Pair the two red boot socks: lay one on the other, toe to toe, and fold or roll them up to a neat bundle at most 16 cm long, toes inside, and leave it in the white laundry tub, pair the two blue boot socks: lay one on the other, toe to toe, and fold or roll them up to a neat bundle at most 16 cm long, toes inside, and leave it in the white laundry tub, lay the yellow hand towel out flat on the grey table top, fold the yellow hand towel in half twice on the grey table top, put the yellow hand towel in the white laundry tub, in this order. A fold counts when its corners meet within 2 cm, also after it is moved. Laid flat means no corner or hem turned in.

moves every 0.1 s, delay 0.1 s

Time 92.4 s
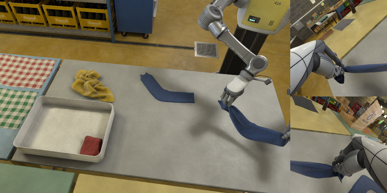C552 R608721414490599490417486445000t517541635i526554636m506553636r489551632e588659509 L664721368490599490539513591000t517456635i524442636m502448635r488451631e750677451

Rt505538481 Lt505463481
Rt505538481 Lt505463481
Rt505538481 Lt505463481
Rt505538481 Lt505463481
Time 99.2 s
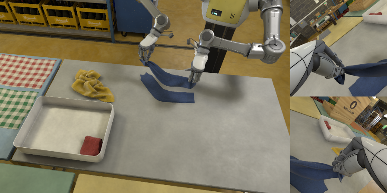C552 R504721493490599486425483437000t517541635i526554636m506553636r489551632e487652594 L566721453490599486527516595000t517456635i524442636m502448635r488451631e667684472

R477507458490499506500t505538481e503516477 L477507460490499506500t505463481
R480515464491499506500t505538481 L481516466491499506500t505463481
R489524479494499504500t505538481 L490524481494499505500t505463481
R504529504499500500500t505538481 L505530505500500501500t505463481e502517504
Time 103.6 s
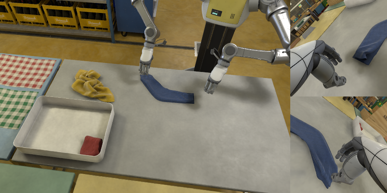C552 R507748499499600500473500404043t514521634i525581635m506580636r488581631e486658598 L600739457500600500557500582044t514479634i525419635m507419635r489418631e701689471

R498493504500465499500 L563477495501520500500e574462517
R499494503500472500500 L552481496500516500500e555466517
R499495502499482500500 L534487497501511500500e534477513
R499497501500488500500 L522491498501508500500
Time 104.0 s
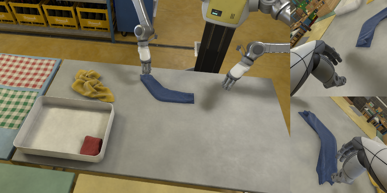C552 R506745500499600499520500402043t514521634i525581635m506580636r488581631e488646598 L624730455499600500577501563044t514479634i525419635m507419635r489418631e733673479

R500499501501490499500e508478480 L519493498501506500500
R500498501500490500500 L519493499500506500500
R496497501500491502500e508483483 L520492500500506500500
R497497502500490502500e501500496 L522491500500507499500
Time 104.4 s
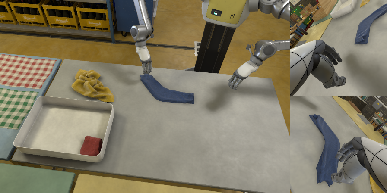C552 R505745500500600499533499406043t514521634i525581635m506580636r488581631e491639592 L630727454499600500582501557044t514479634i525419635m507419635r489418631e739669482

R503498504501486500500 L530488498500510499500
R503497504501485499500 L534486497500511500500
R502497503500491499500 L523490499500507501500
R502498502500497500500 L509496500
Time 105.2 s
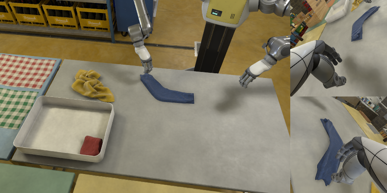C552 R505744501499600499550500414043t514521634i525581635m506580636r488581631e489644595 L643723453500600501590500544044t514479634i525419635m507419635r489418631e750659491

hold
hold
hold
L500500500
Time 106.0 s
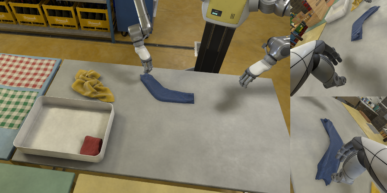C552 R505744501499600499550500414043t514521634i525581635m506580636r488581631e489644595 L643723453500600501590500544044t514479634i525419635m507419635r489418631e750659490

R500505502498499499500t499496500i500503500m500504500r500504500
R499511503497499498500t499493500i500506500m500507500r500507500
R497517504495499497500
R497521504493498496500
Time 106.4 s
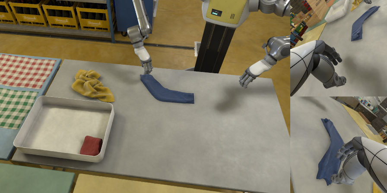C552 R504747502501600497551496414053t513516634i525585635m507586636r488586631e488646596 L643723453500600501590500544044t514479634i525419635m507419635r489418631e750659490

R498522505494498496500t500499500
R498521504496499497500
R499520502497499499500
R501518501
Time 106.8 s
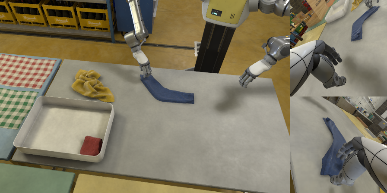C552 R503758503507599489553487416056t513514634i525587635m507587636r488588631e486660599 L643723453500600501590500544044t514479634i525419635m507419635r489418631e750659490

R501514501
R501509501
R501504501
hold
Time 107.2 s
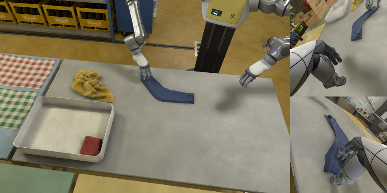C552 R503761503506599489553487416056t513514634i525587635m507587636r488588631e486662598 L644723453500600501590500544044t514479634i525419635m507419635r489418631e750659490

hold
R501503500t500502500i500498500m500498500r500498500
R502503499t501505500i500495500m500495500r500495500e500504494
R503503498m500495500e501502495
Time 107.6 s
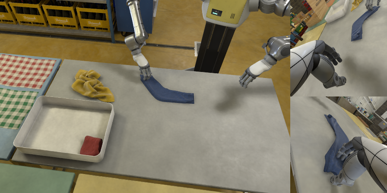C552 R503762503506599489553488416055t513514634i525586635m506586636r488587631e486662598 L644723453500600501590500544044t514479634i525419635m507419635r489418631e750659490

R503503497t501505500i500495500m500495500r500495500e501503496
R504503497t501505500i500496500m500495500r500495500
R504503497i500496500m500495500r500495500
R504503498t501505500i500496500m500495500r500495500
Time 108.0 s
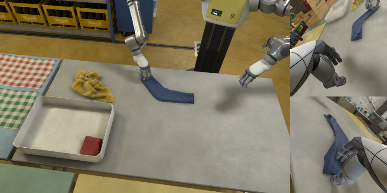C552 R504762501506599489553488416048t513515634i525579635m506579636r488580631e486661596 L643723453500600501590500544044t514479634i525419635m507419635r489418631e750659490

R504503498t501506500i500496500m500495500r500495500
R504503497i500496500m500494500r500495500
R504503497t501506500i500496500m500494500r500495500
R503503498t501507500i500496500m500494500r500495500
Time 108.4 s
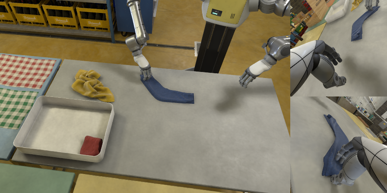C552 R505762500506599489553488416040t513516634i525574635m506572636r489573631e486661594 L643723453500600501590500544044t514479634i525419635m507419635r489418631e750659490

R503503498i500496500m500494500r500495500
R504503498t501507500i500496500m500494500r500495500
R504503498t501507500i500496500m500494500r500495500
R504503498t501508500i500496500m500494500r500495500
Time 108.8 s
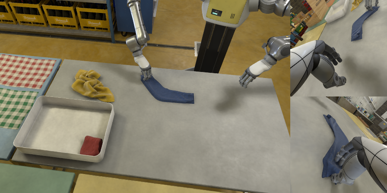C552 R505762499506599489553488416031t513519634i525569635m506565636r489567631e487661593 L643723453500600501590500544044t514479634i525419635m507419635r489418631e750659490

R504503497t501508500i500496500m500494499r500495500
R504503497t501508500i500496500m500494499r500495500
R503503498t501508500i500496500m500494500r500495500
R503503498t501509500i500496500m500495500r500495500
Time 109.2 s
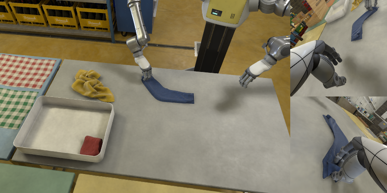C552 R506762498506599489553488416019t514525635i525564635m506557635r489560631e487661592 L643723453500600501590500544044t514479634i525419635m507419635r489418631e750659490

R504502498t501509500i500495500m500495500r500495500
Rt501509499i500495500r500495500
Rt501508500i500495500m500497500r500495500
Rt501508500i500495500
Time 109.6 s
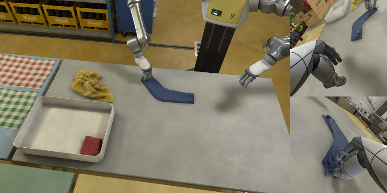C552 R507762497506599489553487416005t516534635i525558635m506552636r489554632e487661591 L643723453500600501590500544044t514479634i525419635m507419635r489418631e750659490

Rt501508500i500495500
Rt502510499i500495499
Rt501507498i500498499m500498499
Rt503521493i498491497m499494497
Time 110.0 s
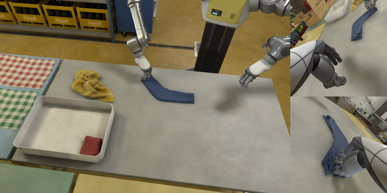C552 R507762497506599488553487416000t516537636i525553635m507553636r489551632e487661591 L643723453500600501590500544044t514479634i525419635m507419635r489418631e750659490

Rt504534486i496485493m499490494
R501502501t505541481i494481491m499488493
R503496499503499501500t505540481
R508485495508496505500t505539481i497479490
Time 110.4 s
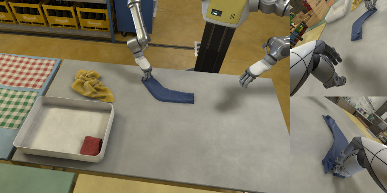C552 R507762497506599489553487416000t517540635i524553635m505552635r489551631e487662591 L643723453500600501590500544044t514479634i525419635m507419635r489418631e750659490

R514473489513493509500t505538481i495480490e515459460
R521465484515489512500t505538481e520457455
R526463481516485514500t505538481e524465452
R530468479515482514500t505537482
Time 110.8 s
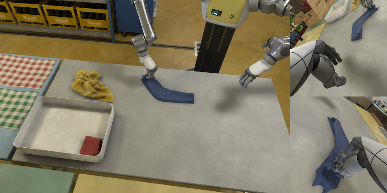C552 R514749491490599509566514426000t517541635i525554636m504551635r489551631e495645574 L643723453500600501590500544044t514479634i525419635m507419635r489418631e750659490

R533474477513481514500t505537482i495479490
R535482476511481514500t505537482
R534487476510483514500t505536482e537491448
R531492479509485512500t505536482e537494454
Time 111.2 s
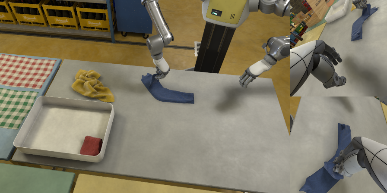C552 R526742483469593519577536447000t517542635i525554636m504551635r489551631e504640560 L643723453500600501590500544044t514479634i525419635m507419635r489418631e750659490

R523494486506489509500t505536482
R511497495t505536482
R502498500500499501500t505536482
Rt505536482
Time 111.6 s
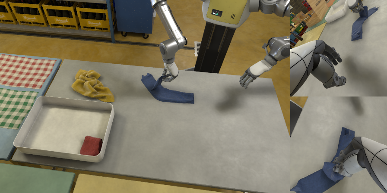C552 R533739477457588521578548460000t517542635i525554636m504551635r489551631e515637547 L644723453500600501590500544044t514479634i525419635m507419635r489418631e750659490

Rt505536482
Rt505536482
Rt505536482
R499500501t505536482
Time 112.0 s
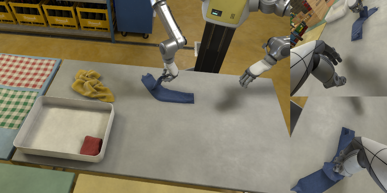C552 R533740477457588521578548460000t517542635i525554636m504551635r489551631e515637546 L644723453500600501590500544044t514479634i525419635m507419635r489418631e750659491

Rt505536482
Rt505536482
Rt505536482
Rt505536482
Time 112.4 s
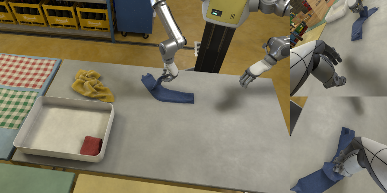C552 R533740477457588521578548460000t517542635i525554636m504551635r489551631e515637546 L644723453500600501590500544044t514479634i525419635m507419635r489418631e750659491

R501500501500499501500t505536482
R509502495501495504500t505536482
R520504488503490508500t505536482
R532509482505486513500t505536482
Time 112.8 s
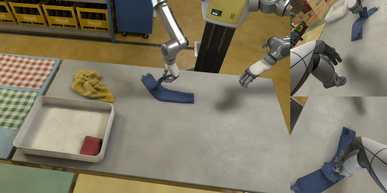C552 R535740475453586520578551464000t517542635i525554636m504551635r489551631e516638545 L643723453500600501590500544044t514479634i525419635m507419635r489418631e750659491

R538513478505484515500t505536482e550512458
R537518479504485514500t505536482e550517461
R531522482503488511500t505536482e544523468
R524526485501491508500t505536482e536527475
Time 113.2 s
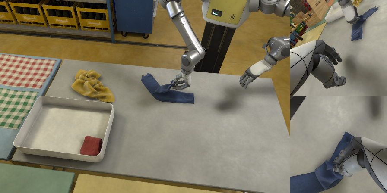C552 R549746466433573514571568485000t517542635i525554636m504551635r489551631e535642529 L644723453500600501590500544044t514479634i525419635m507419635r489418631e750659490

R520527488500494505500t505536482e529529481
R515522491500495503500t505536482e523525486 L499499502
R512517494500496502500t505536482
R507509496t505536482
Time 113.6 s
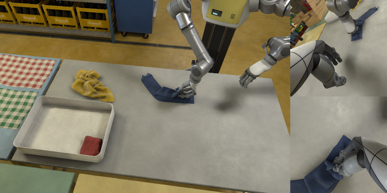C552 R557757460427568509567574492000t517542635i525554636m504551635r489551631e548652521 L644723453500600501590500544044t514479634i525419635m507419635r489418631e750659490

Rt505536482
Rt505536482
Rt505536482
Rt505536482
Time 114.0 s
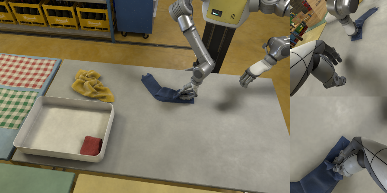C552 R558759459427567508567574492000t517542635i525554636m504551635r489551631e550654520 L644723453500600501590500544044t514479634i525419635m507419635r489418631e750659491

R500499502500500501500t505536482
Rt504532484i495482491m501492495r500502500
Rt500512494i499501500m501507500r500509500
Rt497487500i501520501m502528503r500527501
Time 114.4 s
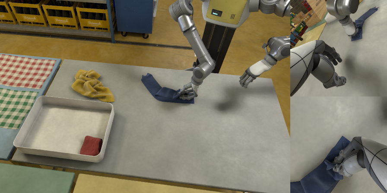C552 R558758459426567508566574493000t517543634i526556636m505553635r489554631e550654520 L644723453500600501590500544044t514479634i525419635m507419635r489418631e750659491

Rt496474500i500529500m502529501r500530500
Rt495471501i499523499m501522499r500520499
Rt498485499i499514498m501518498r500510499
Rt499496500i499509499m501517500r500506500
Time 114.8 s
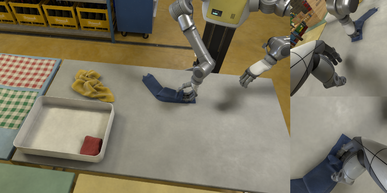C552 R558757459426567507566574492043t513518634i525579636m506575634r489582631e550654520 L644723453500600501590500544044t514479634i525419635m507419635r489418631e750659490

Ri500508499m501517500r500505500
Ri500508500m500517501r500504500
Rm500517502
R501500502i500507501m500517503
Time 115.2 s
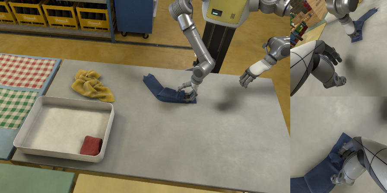C552 R558757459426567507567574492049t513517634i525584634m506580632r489586631e550654520 L644723453500600501590500544044t514479634i525419635m507419635r489418631e750659490

R503491502m500517503
R502479503500501500500m501515502
R498466507498504497500i500500501r500498500e490474508
R486464515496508493500i500496501m500497501
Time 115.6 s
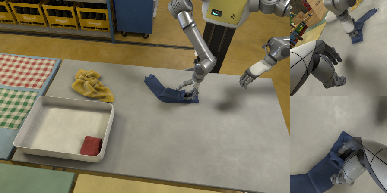C552 R559751460427568508568573491060t513517634i525590635m507597636r489588631e549650521 L644723453500600501590500544044t514479634i525419635m507419635r489418631e750659490

R468476527492514488500i500495500m499489500
R454490534490518485500m499489500e438482541
R449497537490520483500m500493499e437488549
R450499537490520482500e440496553
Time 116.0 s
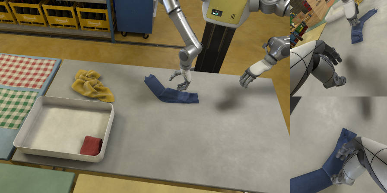C552 R543743472446583513576555464052t513517634i525585636m506586636r489586631e523636539 L643723453500600501590500544044t514479634i525419635m507419635r489418631e750659490

R451499537490520482500e444500558
R451499537489520483500e449504562
R451499538489520483500e455509564
R450499538490520483500e461513566
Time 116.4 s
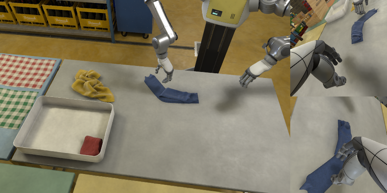C552 R523744487473596510572527436052t513517634i525585636m507585635r489586631e501636566 L644723453500600501590500544044t514479634i525419635m507419635r489418631e750659491

R450500538490520483500e467518567
R456500534491517485500e475520560
R467500526493513488500e484517545
R480499516495509493500
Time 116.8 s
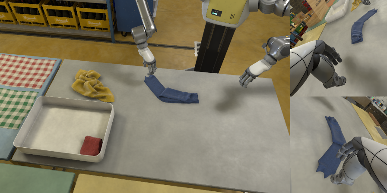C552 R507744500495600502558505419052t513517634i525585636m507585635r489586631e491641587 L643723453500600501590500544044t514479634i525419635m507419635r489418631e750659491

R492500507498504497500
hold
hold
hold
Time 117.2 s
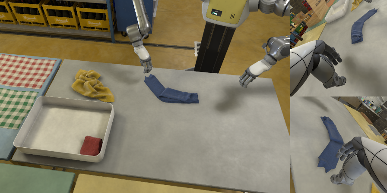C552 R504744502500600499553500415052t513517634i525585636m507585635r489586631e489644595 L643723453500600501590500544044t514479634i525419635m507419635r489418631e750659490

hold
hold
R502498501
hold
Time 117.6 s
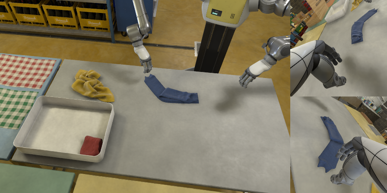C552 R504744502499600499554500416052t513517634i525585636m507585635r489586631e489644595 L643723453500600501590500544044t514479634i525419635m507419635r489418631e750659490

hold
hold
R504505499498500499500t500498500i500502500m500502500r500502500
R506510497497499498500
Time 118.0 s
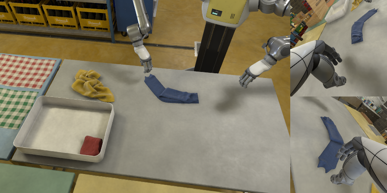C552 R504745502500600498553499416053t513516634i525585636m507586635r489586631e489645595 L643723453500600501590500544044t514479634i525419635m507419635r489418631e750659490

R509516495496498497500
R510520494494498496500
R510522494494499496500
R509522495495499497500
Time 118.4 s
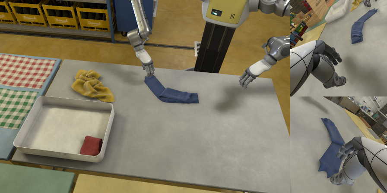C552 R508752499505600493555491417055t513515634i525587636m507587635r489588631e488651594 L643723453500600501590500544044t514479634i525419635m507419635r489418631e750659490

R506521497497499498500
R503520499
R501515500499500500500
R501510501
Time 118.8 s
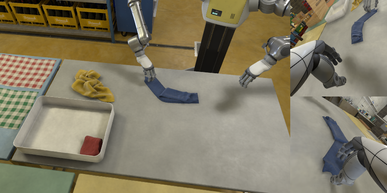C552 R510761498507599489556487418055t513515634i525587636m507587635r489588631e487660592 L643723453500600501590500544044t514479634i525419635m507419635r489418631e750659491

hold
hold
Rt500499500
hold
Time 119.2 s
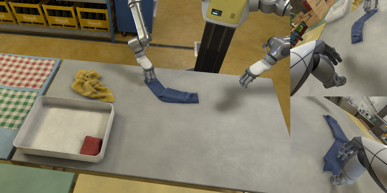C552 R510762498507599489556487418055t513515634i525587636m507587635r489588631e487661591 L644723453500600501590500544044t514479634i525419635m507419635r489418631e750659490

Rt500502500i500498500m500498500r500498500
R502503500t501505500i500495500m500495500r500495500e501502496
R503503499i500495500
R504503498i500495500m500495500r500495500
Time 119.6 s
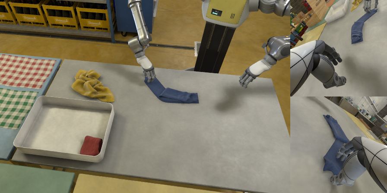C552 R510762497506599489556488418052t513515634i525583636m507584635r489584631e487661591 L644723453500600501590500544044t514479634i525419635m507419635r489418631e750659490

R504503498i500495500m500495500r500495500
R504503498i500495500m500495500r500495500
R503503498t501505500i500495500m500495500r500495500
R504503498i500495500m500495500r500495500
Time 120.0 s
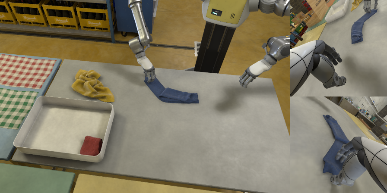C552 R511762496506599490556488418044t513516634i525576636m507577635r489577631e488660589 L644723453500600501590500544044t514479634i525419635m507419635r489418631e750659490

R504503498t501506500i500495500m500495500r500495500
R504503498i500495500m500495500r500495500
R504503498t501507500i500494500m500495500r500495500
R504503498i500494500m500495500r500495500
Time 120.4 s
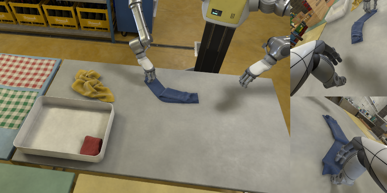C552 R511762495506599489556488418037t513517634i525571636m507571635r489571631e488660588 L644723453500600501590500544044t514479634i525419635m507419635r489418631e750659490

R504503498t501507500i500494500m500495500r500495500
R503503498t501507500i500494500m500495500r500495500
R503503498t501507500i500494500m500495500r500495500
R504503498t501507500i500494500m500495500r500495500
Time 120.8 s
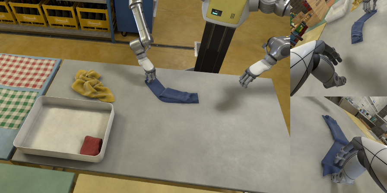C552 R512762494506599489556488418026t514521634i525563636m507564635r489565631e488660587 L644723453500600501590500544044t514479634i525419635m507419635r489418631e750659490

R504503498t501508500i500494500m500495500r500495500
R504503498t501508500i500493500m500495500r500495500
R503503498t501508500i500493499m500495500r500495500
R503502498t501508500i500495499m500495500r500495500
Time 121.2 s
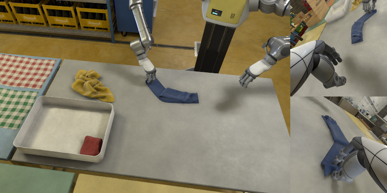C552 R513762493506599489556487418013t515527634i525555636m507558635r489559631e488660585 L644723453500600501590500544044t514479634i525419635m507419635r489418631e750659490

R503502498t501508500m500495500r500495500
R503502499t501508500m500495500r500495500
Rt501508500
Rt501509500
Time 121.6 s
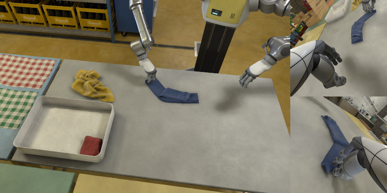C552 R514762492507599489556487418002t516533635i525552635m507552636r489552631e489660584 L644723453500600501590500544044t514479634i525419635m507419635r489418631e750659490

Rt502510499
Rt501508499
Rt503521493i497491496m499494496
R503501500501499500500t504533487i495484493m499490495
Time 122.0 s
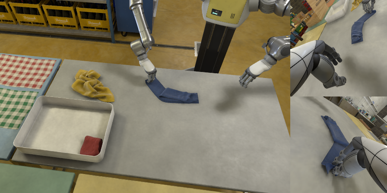C552 R514762492507599489556487418001t516536636i525553635m507553637r489551631e489660585 L644723453500600501590500544044t514479634i525419635m507419635r489418631e750659490

R507490497506497504500t506541481i494479490m499487493
R512477492511494508500t505540481e516461466
R519466487514490512500t505541481m500486492
R524463485515486514500t505540481
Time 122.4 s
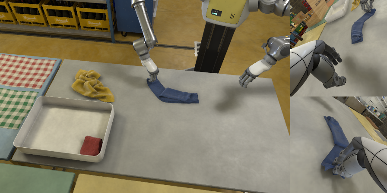C552 R517756490500600500562500421000t516538635i525552635m502552636r489550631e492653578 L643723453500600501590499544044t514479634i525419635m507419635r489418631e750659490

R528466483514483515500t505539481
R530472481512482514500t505539481e532478455
R533479480511481514500t505539481
R535485479511481515500t505539481
